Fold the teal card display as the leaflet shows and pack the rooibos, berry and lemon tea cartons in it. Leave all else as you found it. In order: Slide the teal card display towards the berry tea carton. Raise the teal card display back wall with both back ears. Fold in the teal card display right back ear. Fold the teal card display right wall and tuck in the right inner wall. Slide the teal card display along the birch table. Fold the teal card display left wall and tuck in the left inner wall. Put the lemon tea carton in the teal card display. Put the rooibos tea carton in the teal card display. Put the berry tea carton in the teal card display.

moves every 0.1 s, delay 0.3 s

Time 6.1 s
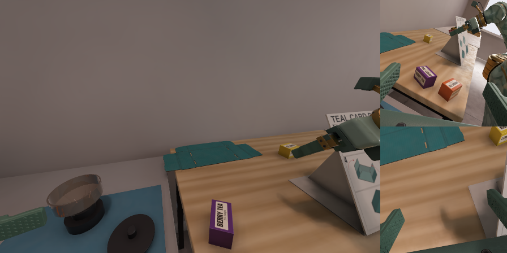C519 R582543319492574567598494517110e635537241 L468538264585507552553488416110e393594205 E468519

hold
R500497499e500496497 L501497499
R501492498e500487492 L501492498e497489494
R502486498e501478489 L501486498501500500500e497480488
R502480498501500501500e502471490 L501480497e499474488
R501476498e502468492 L501476498e499470491
R500474499501500500500e502467495 L501474499500500501500e499470493
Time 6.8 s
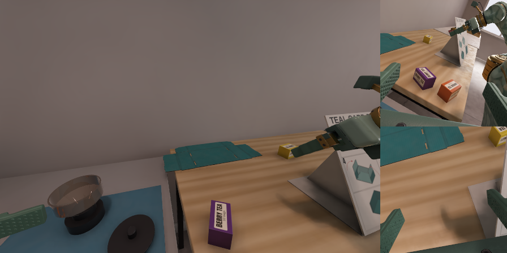C519 R581542320492574567598494517110e635536241 L468538264585507552553488416110e392593206 E468519

R500477499e503470497 L500477499e502473492
R500479499e504472498 L500478500e503475490
R500478500e504471498 L500478500e503475490
R500479500e503472499 L500480499e503476490
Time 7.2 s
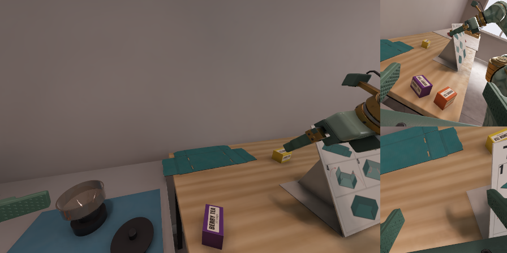C519 R579541323492573568598495517110e633530241 L466537268585507552553489416110e389589206 E468519

R500479500e503473499 L500480499e503476491
R500480500e503473499 L500479500e503476492
R500479500e503473499 L500479500e503476492
R500479500e503473500 L500480500e503476492
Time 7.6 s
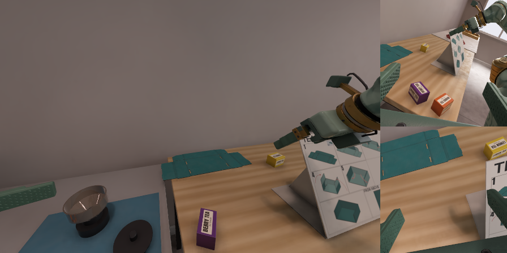C519 R576542328492573568598495517110e631527246 L463537273585508552553489416110e387588207 E468519

R500479500e503473500 L500480500e503476492
R500480500e502472500 L499480501e503476492
R500481500e502471500 L499481501e503476492
R499484501500500500500e502472500 L499484501499500499500e503477490
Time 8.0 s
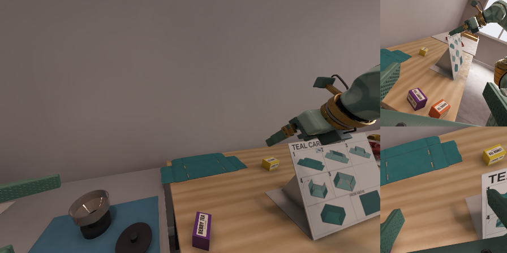C519 R573542333492573568598495517110e630525250 L460538278585508552553489416110e386588208 E468519

R499488501e501477500 L499489501e502482490
R499495501499500500500e500486500 L499495501e500490494
hold
hold
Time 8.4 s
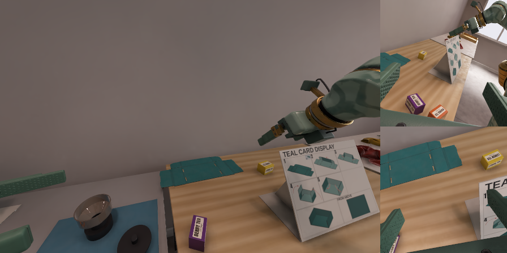C519 R570544337492573568598495517110e628521254 L457540282585507552553489416110e385586208 E468519

hold
hold
hold
R499500500500499500500
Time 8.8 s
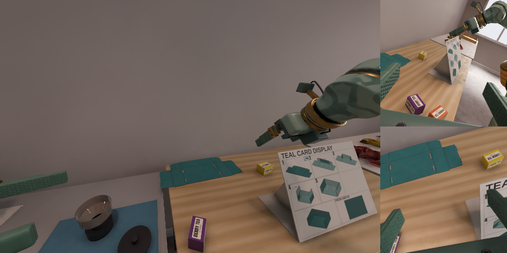C519 R569545339492574567598495517110e628520255 L456541283585507552553488416110e384585208 E468519

R495500500500497501500
R488501501498494503500e500501508
R479502502497491504500e500501513
R472503503496488506500e500503518
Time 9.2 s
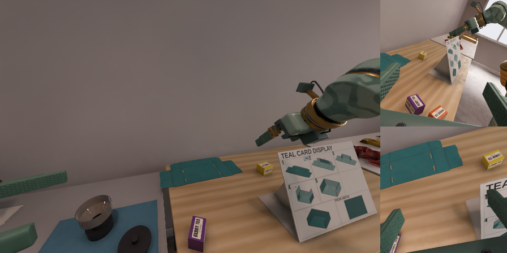C519 R569545339492574567598495518110e628520255 L456541283585507552553488416110e384585208 E468519

R465503502495484509500e500506523
R458501501495482512500e500509527
R453498499495480515500e499512531
R448495498494478519500e497516535
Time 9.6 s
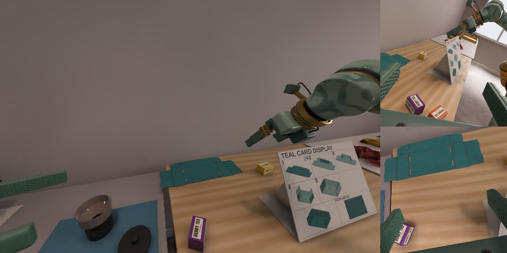C519 R561546340479576562595502531110e628521261 L456541283585507552553488416110e384585208 E468519

R445490497494477522500e495519538
R445484496494477526500e493524539
R447476497493479531500e491529540
R452469502493482535500e489534539
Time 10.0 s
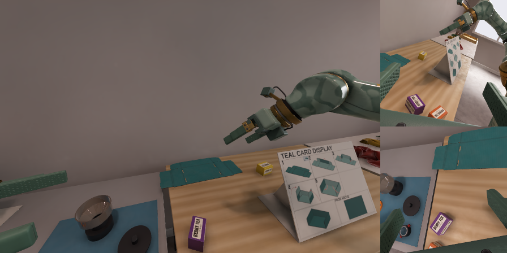C519 R537546339441570541576529559110e627526275 L456541283585507552553488416110e384585208 E468519

R460462509492486538500e487540537
R471457521492492542500e483544535
R484454537493500545500e481548529
R499454556494509546500e475551528
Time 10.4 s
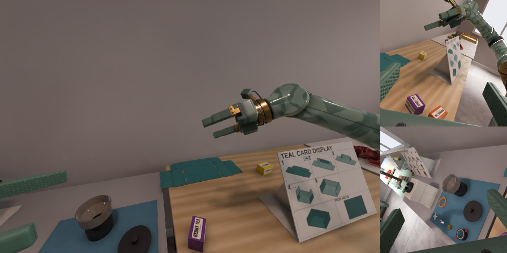C519 R515534340407536512534563570110e623538292 L456541283585507552553488416110e384585208 E468519

R514461572494519542500e473549523
R523473580494527535500e472542519
R526489581492532526500e471536517
R525503578489534518500e469530516
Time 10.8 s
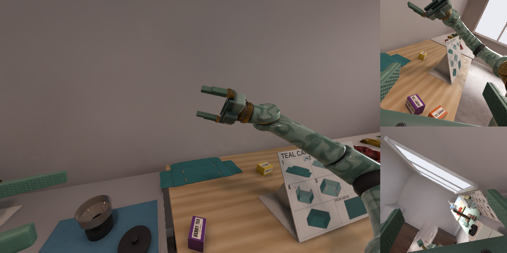C519 R511515359405473516489576564110e614558306 L456541283585507552553488416110e384585208 E468519

R521517572486533510500e467525516
R514529564483531503500e465520515
R505541555479527496500e464516515
R496549546477522490500e462512515
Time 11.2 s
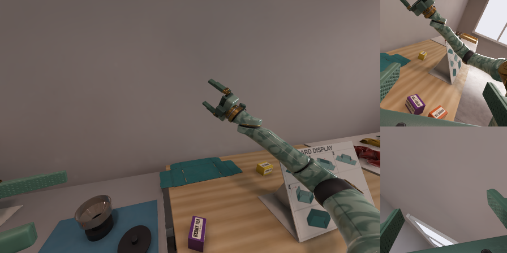C519 R521511390433450554489579560110e602573314 L456541283585507552553488416110e384585208 E468519

R487556537476517484500e462508514
R482557526476512478500e463503513
R479558517475507473500e464499512
R478557508476501469500e466495511
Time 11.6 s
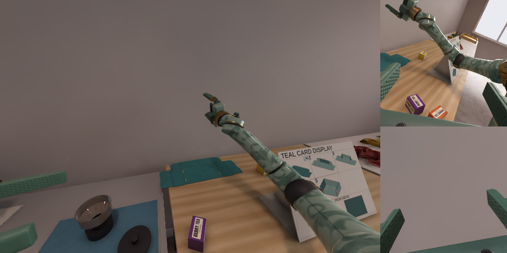C519 R523532417461479590517594530110e587580320 L456541283585507552553488416110e384585208 E468519

R479552500478495466500e470493509
R482548494480490464500e472490508
R486542490482485465500e476488507
R489536486483482467500e479487507
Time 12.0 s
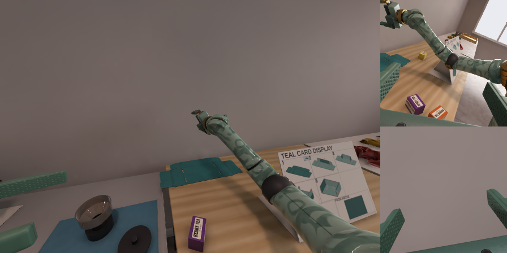C519 R514557424469527591558582496110e572580325 L456541283585507552553488416110e384585208 E468519

R492529484485480471500e481487506
R494522484487479474500e483487504
R496517484489479478500e486487504
R497513485490480481500e488489503
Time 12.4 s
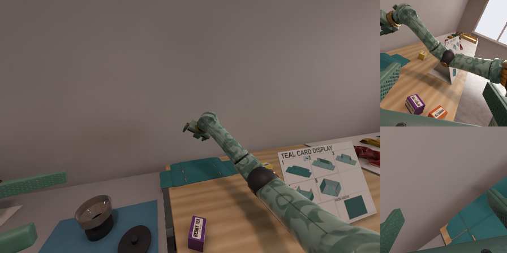C519 R507575419474564572592540498110e561576329 L456541283585507552553488416110e384585208 E468519

R499509487492482485500
R499506488493485488500
R500504490495488491500
R500502493497491494500
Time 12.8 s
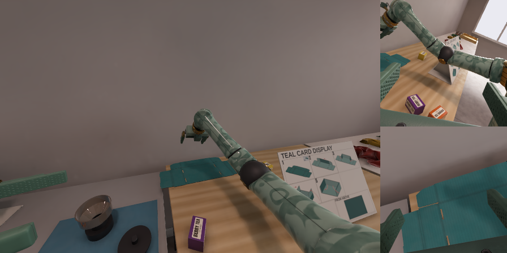C519 R506583412478582553596510525110e555571330 L456541283585507552553488416110e384585208 E468519

R500502496498495496500
hold
hold
hold
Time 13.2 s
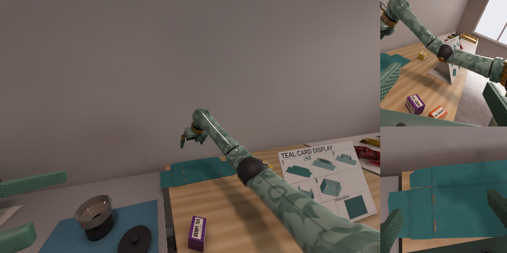C519 R505585409480588544591500541110e552568331 L456540283585507552553488416110e384585208 E468519

hold
hold
hold
R501498499
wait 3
R506518501 L488509511497498504500
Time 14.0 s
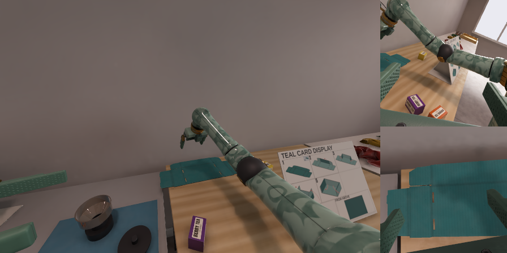C519 R505585408481588543591500541110e552568331 L456541283585507552553488416110e384585208 E468519

R513536502 L476517522493497508500
R516542502 L473520526492496510500
R515541502 L473520526492496511500
R515541501500499500500 L472519525492496510500
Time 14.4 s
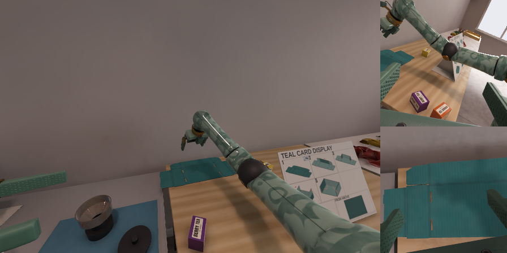C519 R506588409481588543591500541110e553569331 L454542285584510553554488417110e384584208 E468519

R515541501 L472519525492496510500
R516541502 L472520525491496510500
R515540501 L472520525492496511500
R511533501 L472519525492495511500
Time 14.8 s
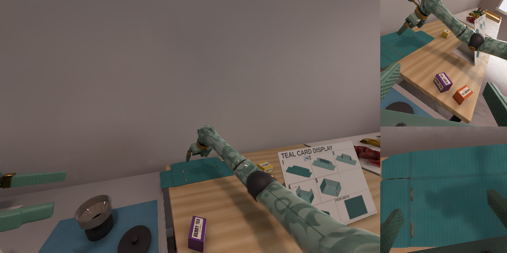C519 R513606410481588543591500542110e560579328 L442551297578529555560487421110e382577211 E468519

R507525500 L472519525492495510500
R504517500500499500500 L471519525492496510500
R502511499 L472519525492496510500
R500504499 L472519525492496511500
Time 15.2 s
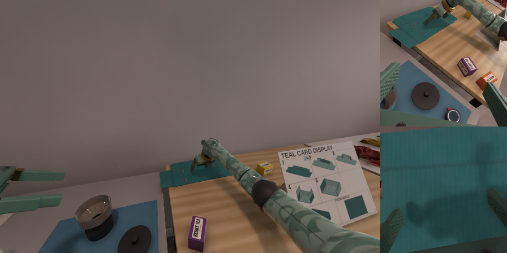C519 R519625410481588542591500542110e564585324 L427562310568550554567487427110e381569216 E468519

L472520525492495511500
L471520525492495510500
L473518524493496510500
L484510515496497507500
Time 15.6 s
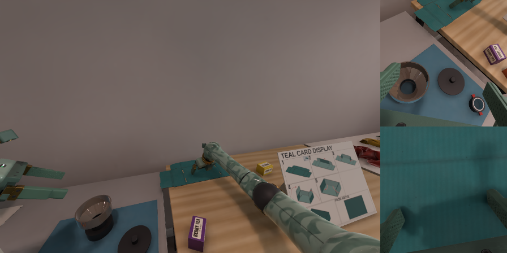C519 R520629411480588543590500543110e565587324 L416570320558564550572488431110e383562225 E468519

hold
L500500500500500501500
L500500500
hold
